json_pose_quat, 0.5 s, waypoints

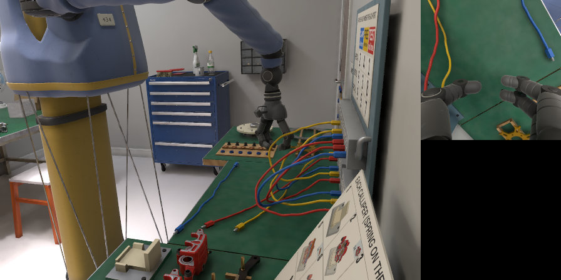R 735 100 98, 8 -6 -100, -83 55 -10, 34, tips 0 -29 159, 15 28 160, -15 28 160. Base. Camera 1048 -1068 499, -42 86 -29, 90 43 -5
{"arm": {"position": [0.735, 0.100, 0.098], "rotation": [0.022, -0.474, 0.879, -0.044], "gripper": 0.034, "thumb": [0.000, -0.029, 0.159], "index": [0.015, 0.028, 0.160], "middle": [-0.015, 0.028, 0.160]}, "base": [0.000, 0.000, 0.000]}

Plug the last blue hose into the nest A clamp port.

{"arm": {"position": [0.589, 0.079, 0.062], "rotation": [0.004, -0.721, 0.693, -0.001], "gripper": 0.035, "index": [0.015, 0.028, 0.161]}}
